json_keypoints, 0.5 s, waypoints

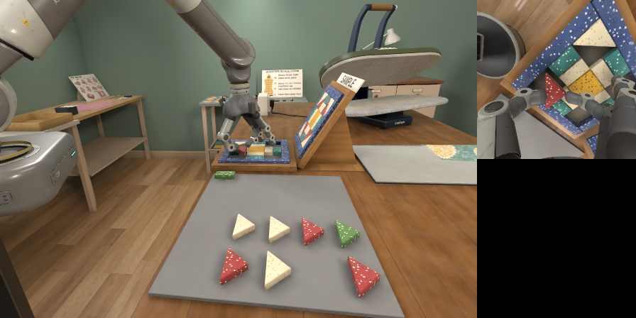R 620 205 50, 2 0 -100, 94 33 2, 31, tips 0 -29 158, 30 106 171, 0 25 160, -30 106 171. Base. Camera 365 -609 340, 26 89 -36, 95 -30 -4
{"arm": {"points": [618.0, 205.0, 169.8, 596.1, 196.6, 49.5, 643.8, 213.4, 50.2], "thumb": [0.0, -28.8, 158.0], "index": [30.3, 105.9, 170.7], "middle": [0.0, 25.1, 160.4], "ring": [-30.3, 105.8, 170.8]}, "base": [0.0, 0.0, 0.000]}

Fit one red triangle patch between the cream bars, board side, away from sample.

{"arm": {"points": [617.6, 207.4, 168.7, 603.9, 202.4, 48.3, 637.4, 214.6, 49.2], "thumb": [0.0, -26.4, 157.0], "index": [30.3, 106.4, 169.9], "middle": [0.0, 21.4, 158.5], "ring": [-30.3, 106.3, 170.2]}, "base": [0.2, 0.0, 0.000]}
